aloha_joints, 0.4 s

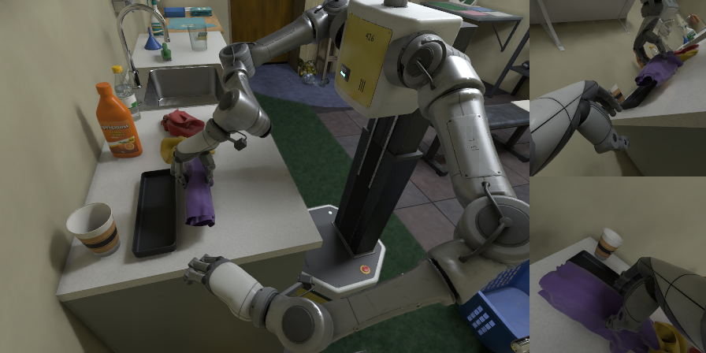R joints 75 10 -78 87 29 -88 95, 663 166 1008, 12 0 -99, 99 -2 12, 39, tips 12 11 134, 26 67 136, 7 66 136, -12 64 132. L joints 23 70 -48 74 -1 40 63, 657 433 957, 43 -44 -79, -55 57 -62, 50, tips 13 -18 134, 25 -84 136, 7 -83 135, -11 -84 131. Torso joints 792. Base. Camera 641 734 1505, -23 -72 -66, -96 28 3
[0.405, 1.216, -0.843, 1.294, -0.014, 0.691, 1.107, 0.48, 0.013, -0.018, 0.134, 0.025, -0.084, 0.136, 0.007, -0.083, 0.135, -0.011, -0.084, 0.131, 1.302, 0.168, -1.359, 1.520, 0.504, -1.540, 1.655, 0.38, 0.012, 0.011, 0.134, 0.026, 0.067, 0.136, 0.007, 0.066, 0.136, -0.012, 0.064, 0.132, 0.792, 0.000, 0.000, 0.000]

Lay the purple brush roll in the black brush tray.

[0.404, 1.216, -0.843, 1.295, -0.014, 0.691, 1.107, 0.48, 0.014, -0.018, 0.134, 0.024, -0.084, 0.136, 0.007, -0.083, 0.135, -0.011, -0.084, 0.131, 1.302, 0.169, -1.359, 1.522, 0.504, -1.541, 1.656, 0.23, 0.014, 0.034, 0.132, 0.024, 0.056, 0.133, 0.006, 0.060, 0.133, -0.012, 0.060, 0.131, 0.793, 0.000, 0.000, 0.000]
